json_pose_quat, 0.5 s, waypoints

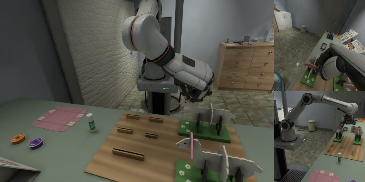R 598 237 190, -35 5 -94, 1 100 5, 0, tips 22 56 176, 34 75 177, 9 75 177, -14 61 79, -31 59 72. Base. Camera 1086 197 442, -85 -29 -43, -29 95 -7
{"arm": {"position": [0.598, 0.237, 0.190], "rotation": [0.177, 0.000, -0.984, -0.025], "gripper": 0.000, "thumb": [0.022, 0.056, 0.176], "index": [0.034, 0.075, 0.177], "middle": [0.009, 0.075, 0.177], "ring": [-0.014, 0.061, 0.079], "little": [-0.031, 0.059, 0.072]}, "base": [0.000, 0.000, 0.000]}

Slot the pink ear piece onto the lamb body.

{"arm": {"position": [0.598, 0.237, 0.177], "thumb": [0.024, 0.079, 0.167], "index": [0.031, 0.063, 0.172], "middle": [0.008, 0.062, 0.170], "little": [-0.030, 0.059, 0.073]}}
